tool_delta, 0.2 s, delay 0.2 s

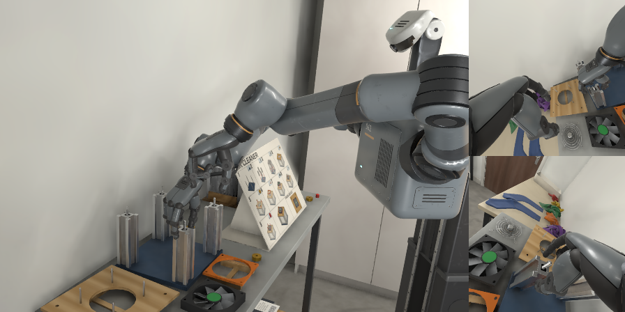R -105 527 1056, -2 100 0, -61 -1 -80, 31, tips 17 13 123, 26 79 125, 6 44 74, -13 40 66. L -39 344 906, 0 100 1, 100 0 -9, 31, tips 17 -13 124, 26 -79 125, 6 -43 74, -13 -40 67. Base. Camera 697, 2 29 96, 100 -6 0

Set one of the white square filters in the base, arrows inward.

R519482452500500500501t500500500i500500500m500500500r500500500 L500500500t500500500i500500500m500500500r500500500 B500500500
